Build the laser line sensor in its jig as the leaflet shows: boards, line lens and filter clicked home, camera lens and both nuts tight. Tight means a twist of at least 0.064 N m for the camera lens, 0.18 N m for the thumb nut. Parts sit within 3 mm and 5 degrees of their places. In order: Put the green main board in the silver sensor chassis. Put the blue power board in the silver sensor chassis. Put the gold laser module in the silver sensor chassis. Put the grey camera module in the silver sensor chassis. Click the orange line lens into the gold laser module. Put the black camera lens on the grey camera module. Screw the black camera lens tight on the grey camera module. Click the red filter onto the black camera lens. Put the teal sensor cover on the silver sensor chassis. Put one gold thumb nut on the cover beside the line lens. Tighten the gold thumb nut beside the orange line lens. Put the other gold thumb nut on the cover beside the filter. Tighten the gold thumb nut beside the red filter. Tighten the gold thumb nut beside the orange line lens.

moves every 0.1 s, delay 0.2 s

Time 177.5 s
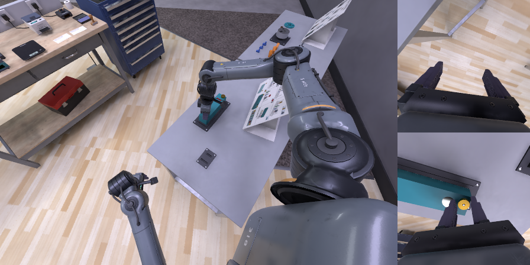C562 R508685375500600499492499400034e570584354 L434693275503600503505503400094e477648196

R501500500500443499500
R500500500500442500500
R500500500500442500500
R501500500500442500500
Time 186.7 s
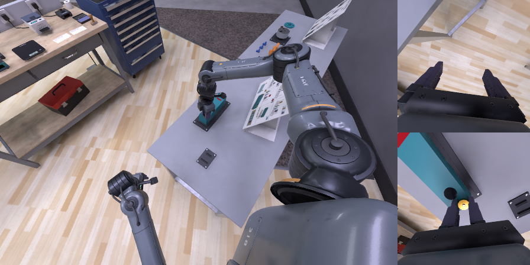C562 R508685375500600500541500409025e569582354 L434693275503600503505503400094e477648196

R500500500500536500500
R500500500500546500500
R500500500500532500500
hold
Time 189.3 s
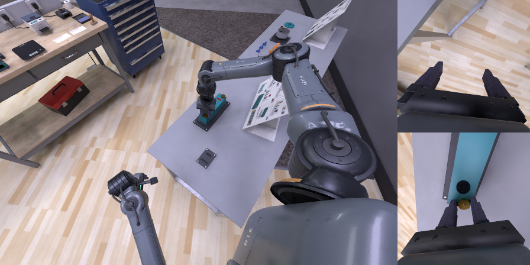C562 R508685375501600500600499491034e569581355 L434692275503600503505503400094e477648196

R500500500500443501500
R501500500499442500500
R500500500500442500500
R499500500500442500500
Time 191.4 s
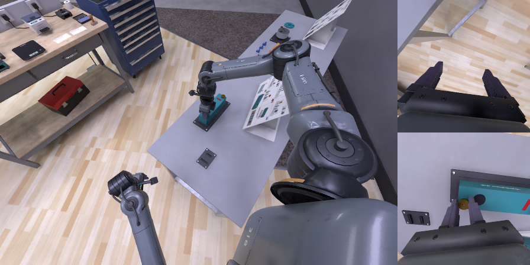C562 R508685375500600500533500594025e568580355 L434693275503600503505503400094e477648195

hold
hold
R500500500500524500500
R500500500500548500500
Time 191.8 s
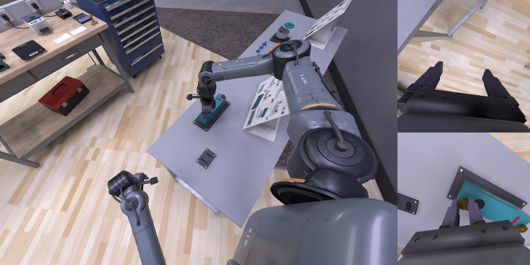C562 R508685375500600501501499600024e568580355 L434693275503600503505503400094e477648195

R500500500500557500500
R500500500500554500500e500499500
R500500499500534500500
hold
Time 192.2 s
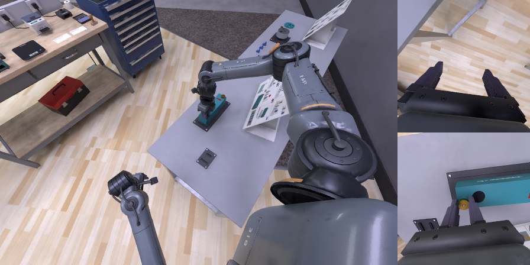C562 R508685375500600500564500577025e569581355 L434693275503600503505503400094e477648195

hold
hold
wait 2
R500500500500509500500
R500500500500523500500
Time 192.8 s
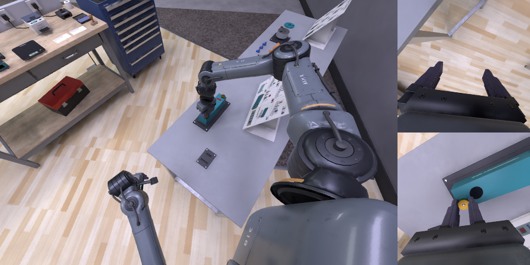C562 R508685375500600500577500563024e568580355 L434693275503600503505503400094e477648195

R500500500500534500500
R500500500500537500500
R499500500500531500500
R500500500500521500500
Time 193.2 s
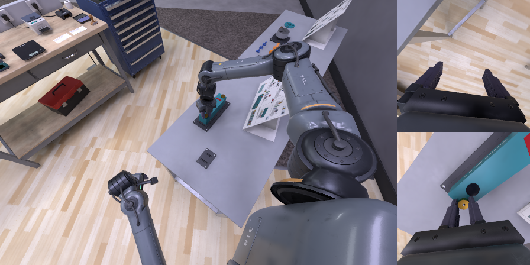C562 R508685375500600500595500531025e569581355 L434693275503600503505503400094e477648195

R500500500500515500500
R499500500500513500500
R499500500500513500500
R500500500500513500500
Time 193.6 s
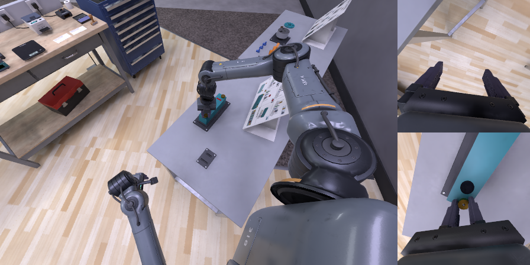C562 R508685375500600500600500500025e569582355 L434693275503600503505503400094e477648196

R500500499500510500500
hold
hold
R499500500500500500517
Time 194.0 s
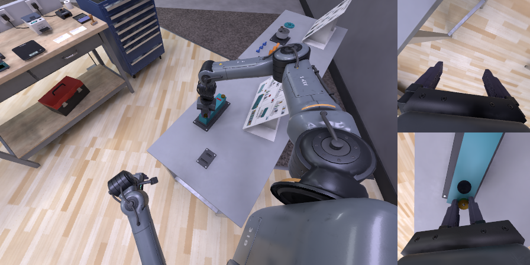C562 R508685375500600500599500485025e569582354 L434693275503600503505503400094e477648196

hold
hold
hold
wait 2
R501500500500497500500
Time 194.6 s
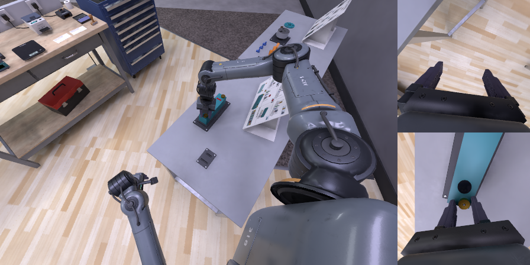C562 R507685375500600500599500485041e569582354 L434693275503600503505503400094e477648196

R501500500500478500500
R500500500500458500500
R500500500500450500500
R500500500500452500500e498495501
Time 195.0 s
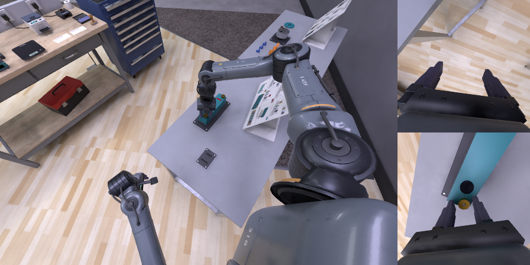C562 R508685375500600500600500508042e569582354 L434693275503600503505503400094e477648196

R500500500500470500500
hold
hold
R500500500500500500460
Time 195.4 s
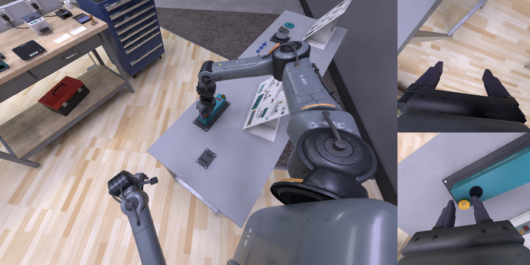C562 R507685375500600500580500560042e568581355 L434693275503600503505503400094e477648195

R500500500500500500460
R500500500500500500460
hold
hold
R500500500500500500467
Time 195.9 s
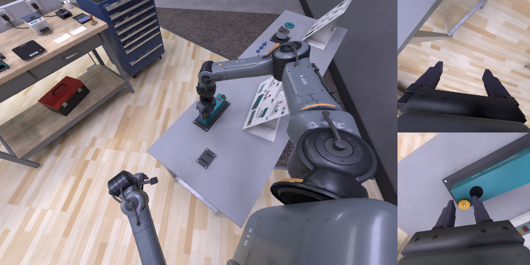C562 R508685375500600500580500560040e569581355 L434693275503600503505503400094e477648196

hold
hold
R500500500500503500500
R500500500500515500500
R500500500500529500500
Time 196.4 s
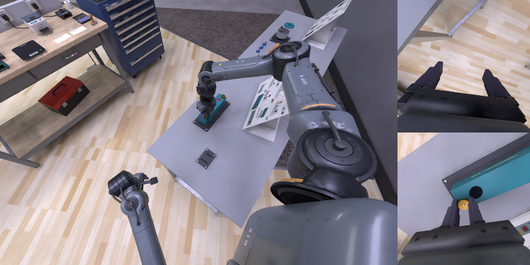C562 R508685375500600500580500560024e569581355 L434693275503600503505503400094e477648195

R500500500500535500500
R500500500500536500500
R499500500500536500500
R499500500500533500500
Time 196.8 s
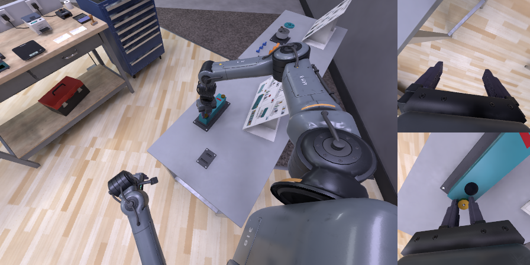C562 R508685375500600500598500522025e569581355 L434693275503600503505503400094e477648195

R500500499500520500500
R500500499500507500500
hold
hold
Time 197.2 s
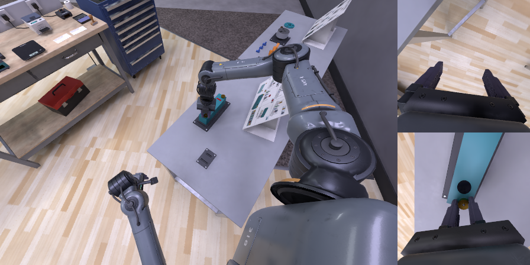C562 R508685375500600500599500484025e569582354 L434693275503600503505503400094e477648195

R499500500500500500517
hold
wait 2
R500500500
hold
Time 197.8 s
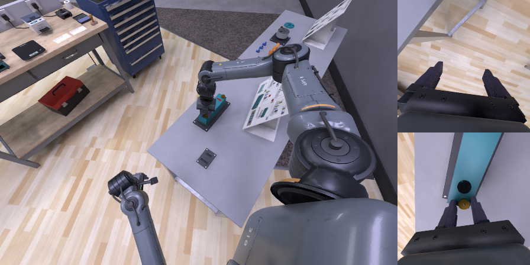C562 R507685375500600500599500484041e569582354 L434693275503600503505503400094e477648196

R501495500
R501485500
R506479508500497500500
R517479522500493500500
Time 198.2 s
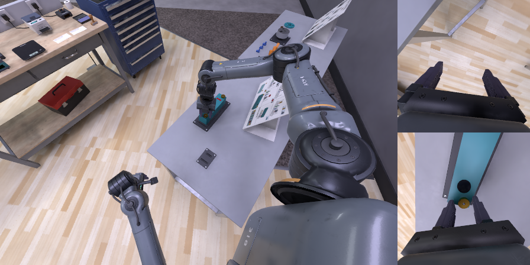C562 R508683375500600500599500484042e569582354 L434693275503600503505503400094e477648196

R527484535499487500500
R533490543499483500500
R535495546500481500500
R536499547500480500500
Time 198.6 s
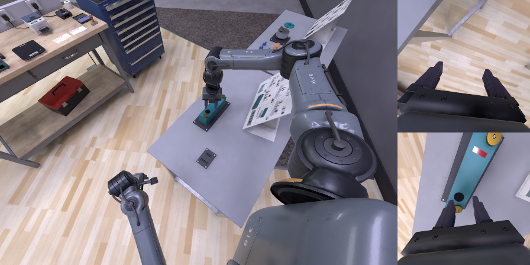C562 R516675387500600499600500499042e574578354 L434693275503600503505503400094e477648196

R534505544500481500500
R529513539501485500500e487502502
R520519527501490500500
R509523512
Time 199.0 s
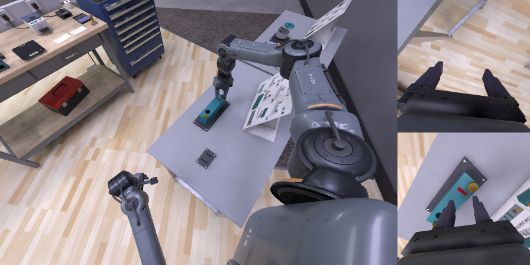C562 R532676406500600499596500527042e574579354 L434693275503600504505503400094e477648195

R502521502
R500511499
R499503500500500500460
R500501501500500500460
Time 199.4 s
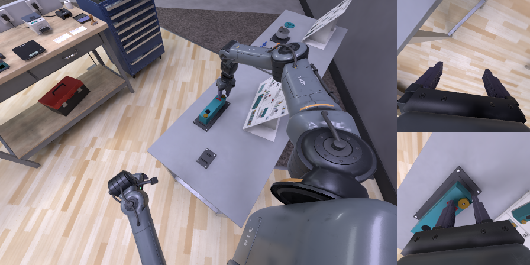C562 R536685411500600499595500533042e568582355 L434693275503600503505503400094e477648196

R500500500500500500460
R500500499
hold
R500500500500500500468
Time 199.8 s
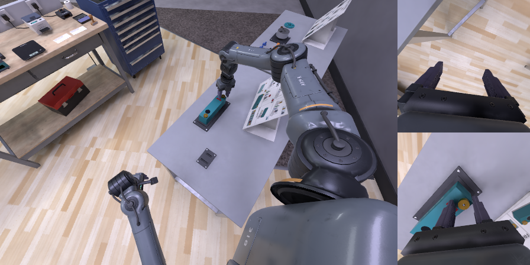C562 R535685411500600499595500533039e568582355 L434693275503600503505503400094e477648196

hold
hold
R499500500500508500500
R499500500500522500500
R500500500500532500500
